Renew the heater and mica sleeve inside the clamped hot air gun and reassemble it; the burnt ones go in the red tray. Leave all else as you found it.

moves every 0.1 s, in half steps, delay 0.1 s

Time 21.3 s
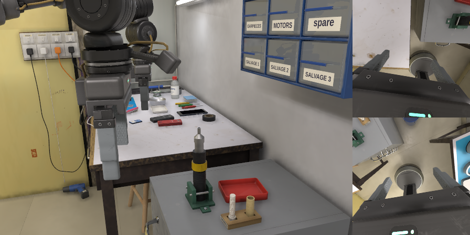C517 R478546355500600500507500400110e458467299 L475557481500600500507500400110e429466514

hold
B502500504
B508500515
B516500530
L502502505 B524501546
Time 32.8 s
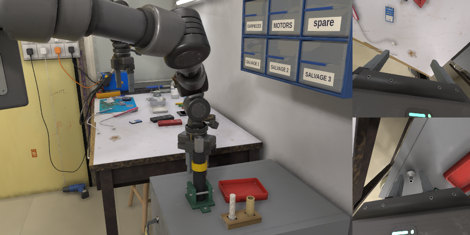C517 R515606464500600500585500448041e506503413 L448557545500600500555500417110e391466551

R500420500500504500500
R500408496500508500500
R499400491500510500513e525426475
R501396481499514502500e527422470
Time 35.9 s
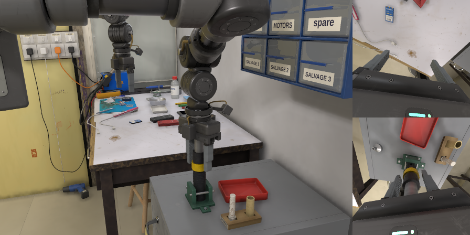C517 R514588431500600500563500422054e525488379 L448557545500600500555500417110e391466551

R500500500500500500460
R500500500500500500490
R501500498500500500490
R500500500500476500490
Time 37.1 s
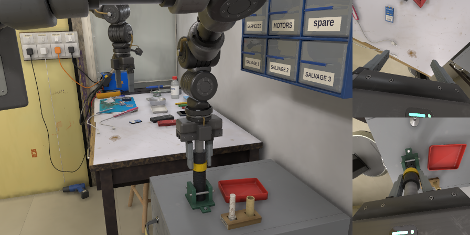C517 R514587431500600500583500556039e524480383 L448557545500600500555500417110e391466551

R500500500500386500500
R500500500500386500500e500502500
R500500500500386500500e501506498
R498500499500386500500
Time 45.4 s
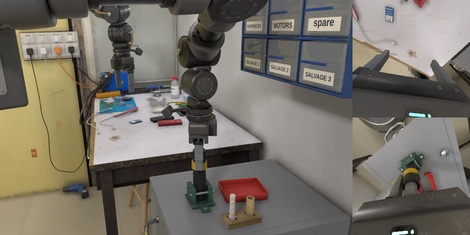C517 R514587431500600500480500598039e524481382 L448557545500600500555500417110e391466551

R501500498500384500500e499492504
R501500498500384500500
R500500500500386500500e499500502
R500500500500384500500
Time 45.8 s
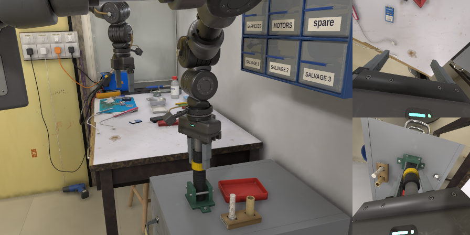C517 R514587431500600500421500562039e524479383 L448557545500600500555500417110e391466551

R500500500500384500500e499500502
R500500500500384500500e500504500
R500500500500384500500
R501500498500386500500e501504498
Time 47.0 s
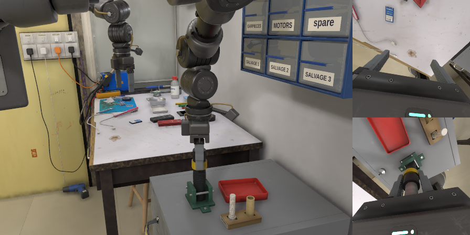C517 R514587431500600500500500400039e523477385 L448557545500600500555500417110e391466551

hold
R501500498500500500510
hold
hold
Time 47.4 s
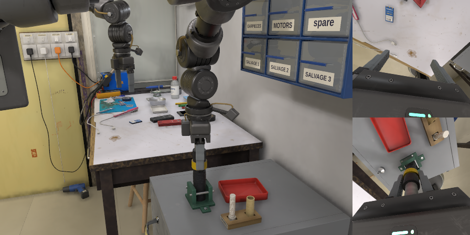C517 R514587431500600500500500400049e523477385 L448557545500600500555500417110e391466551

hold
R500500500500524500500
R498500499500566500500
R498500499500602500500
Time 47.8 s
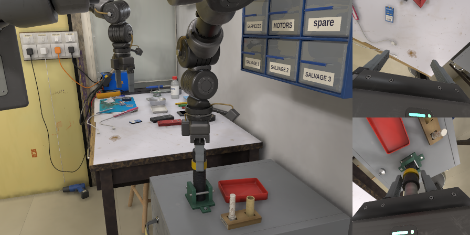C517 R514587431500600500471500404049e523479384 L448557545500600500555500417110e391466551

R500500500500614500500
R502500501500614500500e504518489
R500500500500614500500
R500500500500616500500
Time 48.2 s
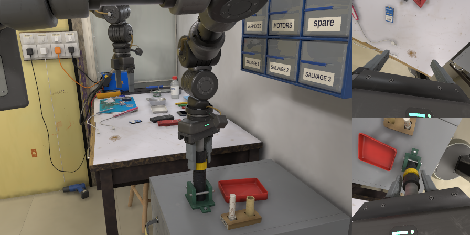C517 R514587431500600500416500445049e524483381 L448557545500600500555500417110e391466551

R500500500500616500500
R500500500500616500500
R500500500500616500500
R498500499500616500500e502518490
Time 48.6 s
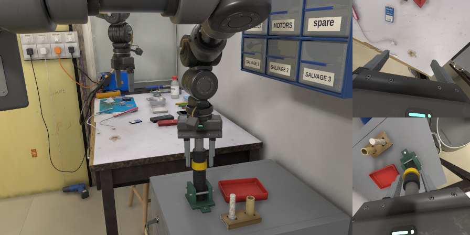C517 R514587431500600500403499524049e525488378 L448557545500600500555500417110e391466551

R500500500500614500500
R500500500498614499500
R500500500500614500500
R498500499500614500500
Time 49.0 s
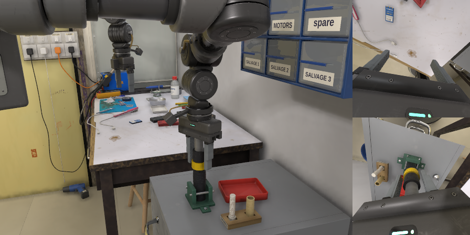C517 R514587431500600500458500591049e525492377 L448557545500600500555500417110e391466551

R500500500500616500500e500504500
R498500499500616500500e500492506
R500498500500616500500
R498500499499616502500e500500500
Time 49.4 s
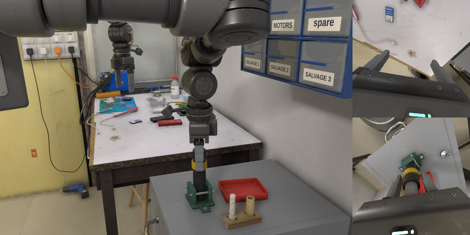C517 R514587431500600501538499593049e525493376 L448557545500600500555500417110e391466551

R501500498499614502500e500498500
R500500500500614500500
R500500500500614500500e500498500
R500500500500614500500
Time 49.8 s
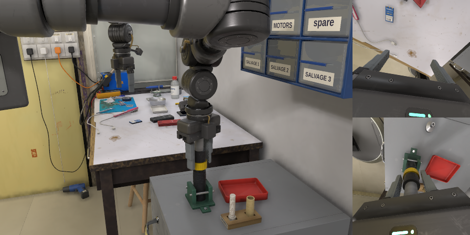C517 R514587431500600500589500546049e525493376 L448557545500600500555500417110e391466551

R502498501500614500500e500502500
R498502499499616502500e500496506
R500500500500616500500
R500498500500614500500
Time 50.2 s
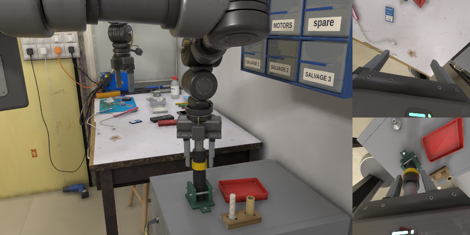C517 R514587431500600500595500468049e525493377 L448557545500600500555500417110e391466551

R501500498500614500500e500516496
R500500500500590500500
R500500500500548500500
hold
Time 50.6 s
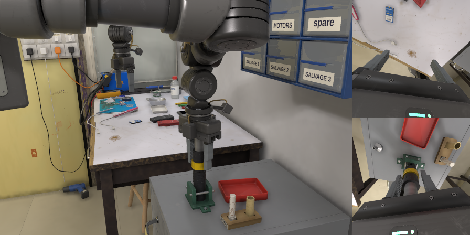C517 R514587431500600500559500419049e525495376 L448557545500600500555500417110e391466551

hold
R500500500500500500460
R500500500500500500460
R498500499500500500460
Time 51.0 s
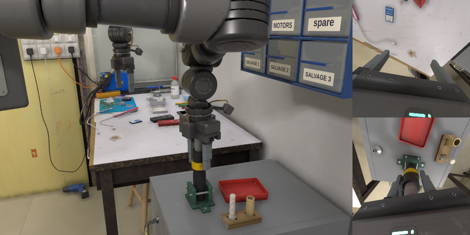C517 R514587431500600500559500419039e525496376 L448557545500600500555500417110e391466551

R501500498500498500490
R501500498500474500490
R501500498500432500490
R501500498500400500500
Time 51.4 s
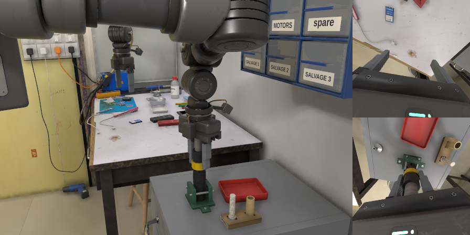C517 R514587431500600500574500432039e525495376 L448557545500600500555500417110e391466551

R501500498500386500500e500476511
R501500498500386500500
R501500498500384500500
R501500498500386500500
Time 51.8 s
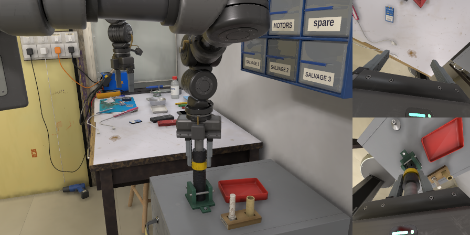C517 R514587431500600500600500506039e525491378 L448557545500600500555500417110e391466551

R501500498500386500500e498476510
R501500498500384500500
R501500498500384500500
R501500498500384500500
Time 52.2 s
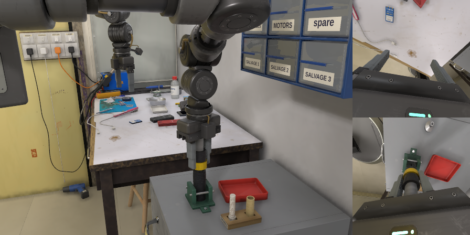C517 R514587431500600500565500576039e525486379 L448557545500600500555500417110e392466551

R501500498500384500500e498474510
R501500498500384500500
R501500498500384500500
R501500498500386500500
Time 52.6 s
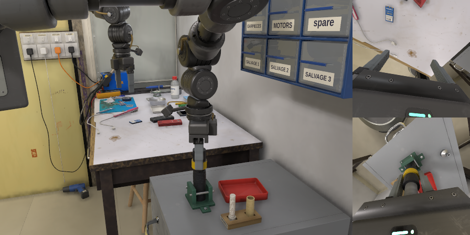C517 R514587431500600500490500599039e524482381 L448557545500600500555500417110e391466551

R501500498500384500500
R500500500500384500500e497492507
R500500500500386500500
R500500500502386501500e501498498
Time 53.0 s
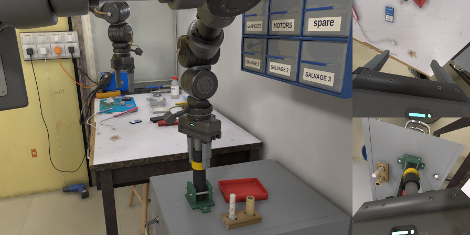C517 R514587431500600500415500553039e524480383 L448557545500600500555500417110e391466551

R500500500502386501500
R500500500500384500500e500500500
R500500500500384500500e501506498
R500500500502386501500
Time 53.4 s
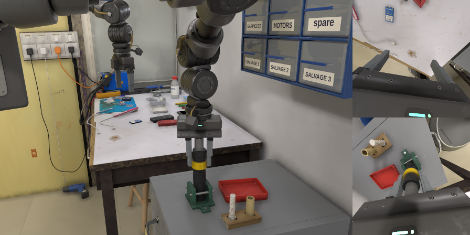C517 R514587431500600500403500476039e524479383 L448557545500600500555500417110e391466551

R500500500500386500500e500502500
R500500500500384500500
R500500500500386500500e501504498
R500500500500384500500
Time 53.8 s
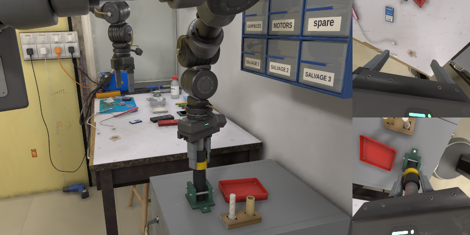C517 R514586431500600500442500418039e523479383 L448557545500600500555500417110e391466551

R500500500500386500500
R500500500500408500500
R500500500500452500500
hold
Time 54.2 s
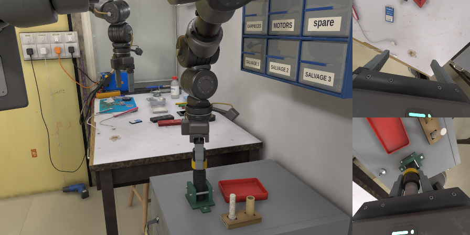C517 R514586431500600500499500400039e523477385 L448557545500600500555500417110e391466551

hold
R499500497500500500510
hold
hold
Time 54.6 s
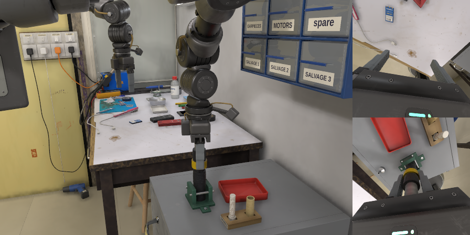C517 R514586431500600500500500400049e523477385 L448557545500600500555500417110e391466551

hold
R502500501500508500500
R502500501500546500500
R500500500500586500500
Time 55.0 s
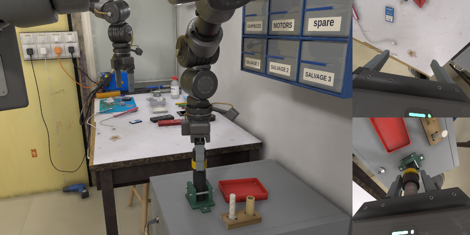C517 R514586431500600500480500402049e523478384 L448557545500600500555500417110e391466551

R498500499500608500500
R498500499500614500500
R500500500500616500500
R500500500500614500500
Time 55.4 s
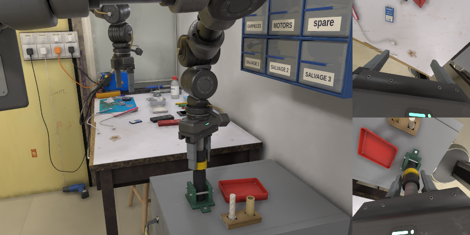C517 R514586431500600500422500438049e524483381 L448557545500600500555500417110e391466551

R500500500500616500500
R500500500500614500500
R500500500500614500500
R500500500500614500500e502518490
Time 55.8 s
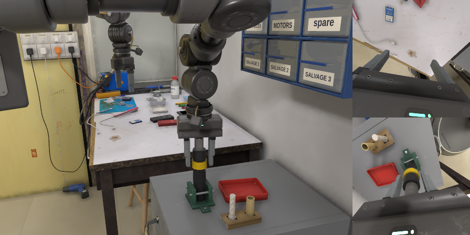C517 R514586431500600500401500513049e525488379 L448557545500600500555500417110e391466551

R500500500500616500500
R500500500500616500500
R500500500500616500500
R500500500500616500500e500514494
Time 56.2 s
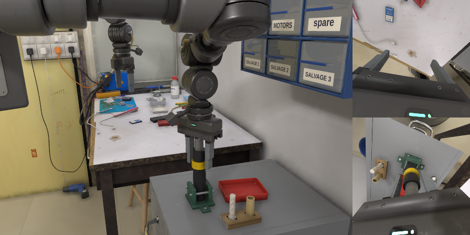C517 R514586431500600500442500581049e525492377 L448557545500600500555500417110e391466551

R500500500500614500500
R498500499500614500500e500498500
R498500499500614500500
R500498500500614500500e500492506
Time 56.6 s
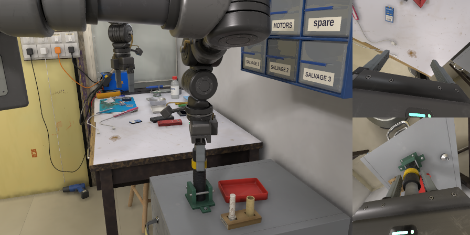C517 R514586431500600501518499598049e525493376 L448557545500600500555500417110e391466551

R500500500499614502500e500492506
R500500500499614502500
R500500500500616500500e499502502
R501500498500616500500e500498500
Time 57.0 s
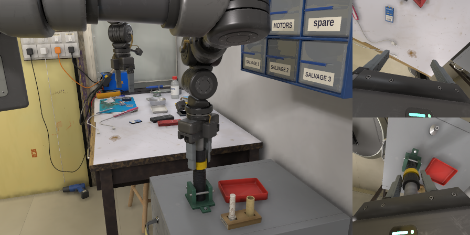C517 R514587431500600500584500555049e525493376 L448557545500600500555500417110e391466551

R500498500500614500500
R498500499499616502500e500500500
R500500500500616500500
R500500500500614500500e500502500
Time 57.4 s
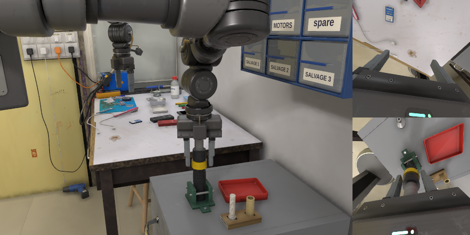C517 R514586431500600500597500477049e525493377 L448557545500600500555500417110e391466551

R499502497500614500500
R500498500500606500500e499506502
R500500500500570500500
R500498500500528500500
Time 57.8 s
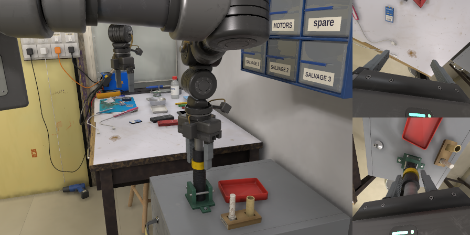C517 R514586431500600500561500421049e525494376 L448557545500600500555500417110e391466551

R500500500
R500500500500500500460
R500500500500500500460
R500500500500500500460
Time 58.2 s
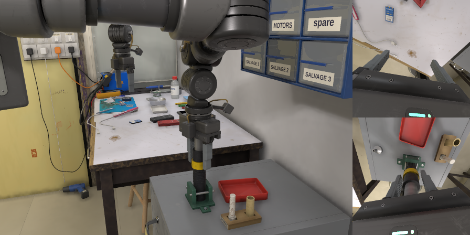C517 R514586431500600500559500419039e525495376 L448557545500600500555500417110e391466551

R501500498500500500461
R501500498500492500500
R501500498500456500500
R500500500500416500500e500480504
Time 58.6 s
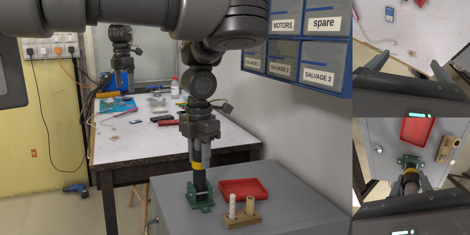C517 R514586431500600500568500427038e525494376 L448557545500600500555500417110e391466551

R500500500500394500500
R500500500500388500500
R500500500500388500500
R500500500500388500500e498474510
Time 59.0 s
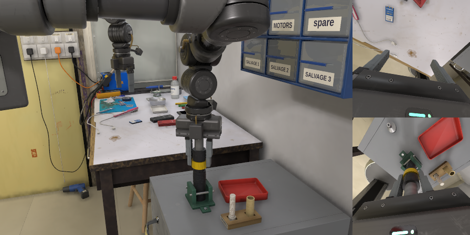C517 R514586431500600500600500493038e525490378 L448557545500600500555500417110e391466551

R500500500500388500500
R500500500500388500500
R500500500500388500500
R500500500500386500500
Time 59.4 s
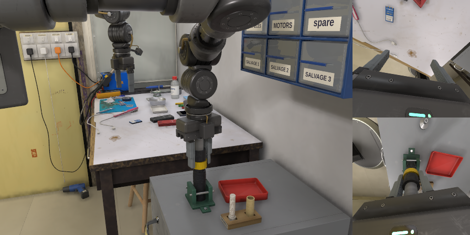C517 R514586431500600500575500566038e525486380 L448557545500600500555500417110e391466551

R500500500500388500500e498476510
R500500500500394500500
R500498500500432500500
R500496500500472500500
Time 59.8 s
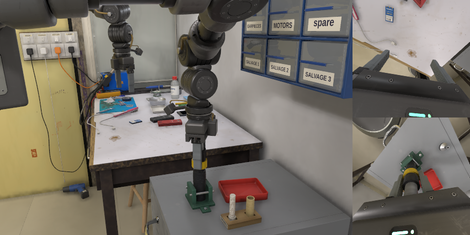C517 R514586431500600500516500599038e524482381 L448557545500600500555500417110e391466551

R501496498
hold
hold
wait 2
R500500500500500500511
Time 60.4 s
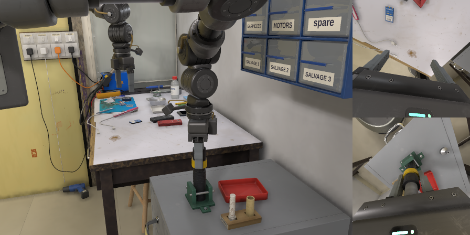C517 R514586431500600500514500599038e524481381 L448557545500600500555500417110e391466551

hold
hold
hold
hold
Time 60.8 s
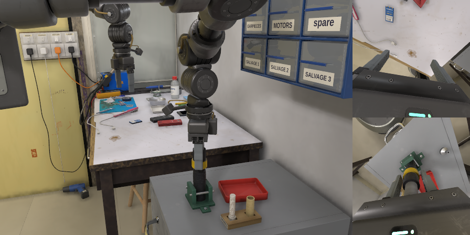C517 R514586431500600500514500599049e524482381 L448557545500600500555500417110e391466551

hold
R500498500500522500500
R500498500500562500500
R500500500500594500500e503514493
R498502499500604500500
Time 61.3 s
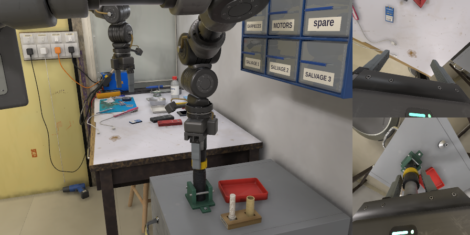C517 R514586431500600500549500587049e525483380 L448557545500600500555500417110e391466551

R500500500500606500500
R501500498500606500500
R501500498500606500500e502518494
R500500500500606500500
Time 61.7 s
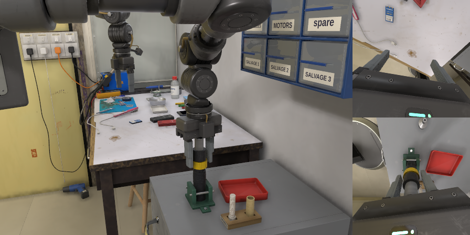C517 R514586431500600500595500531049e525488378 L448557545500600500555500417110e391466551

R499500502500606500500
R498500499500606500500
R500500500500604500500e500516494
R501500498500606500500
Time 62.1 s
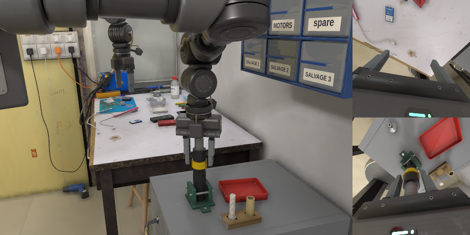C517 R514586431500600500591500459049e525492377 L448557545500600500555500417110e391466551

R500500500500584500500
R498500499500544500500
hold
hold
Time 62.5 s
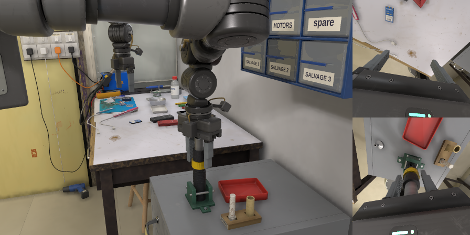C517 R514586431501600500569500427049e525494376 L448557545500600500555500417110e391466551

hold
R501494498
R501486498
R500472500e503476499
R499462502e502458505
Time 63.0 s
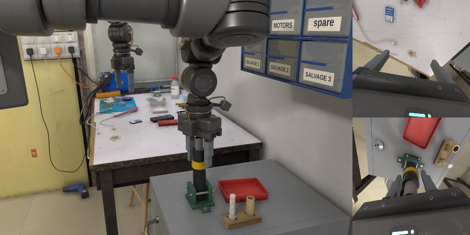C517 R514584430501600500569500427049e526491376 L448557545500600500555500417110e391466551

R500458500e503448503
R500460500e503456499
R500470500
R498482499
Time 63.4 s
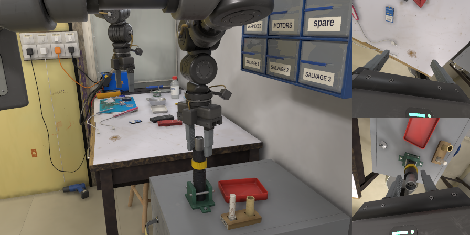C517 R514576431501600500569500428049e526483376 L448557545500600500555500417110e391466551

R500490500
hold
hold
R500500500499500502492
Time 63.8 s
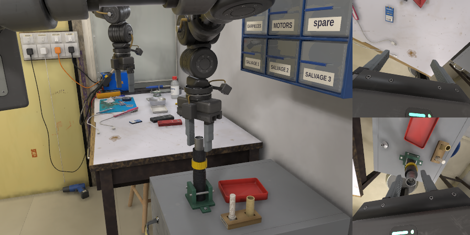C517 R514574431501600500569500427049e526482376 L448557545500600500555500417110e391466551

hold
hold
R500500500500500500492
hold
